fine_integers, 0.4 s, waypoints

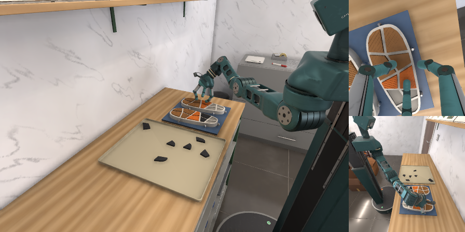R 364 -568 61, 16 -10 -98, -91 -39 -11, 53, tips 0 -35 153, 30 17 152, -29 17 152. Base. Camera 416 602 622, 9 -85 -51, -99 -11 1
36387,-56754,6070,-25922,17300,-2978,5257,0,-3480,15276,3029,1749,15214,-2943,1699,15162,0,0,0

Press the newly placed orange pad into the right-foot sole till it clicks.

36013,-56526,3854,-25912,17301,-2994,5443,0,-3482,15272,3019,1785,15208,-3197,1821,15313,6,1,9
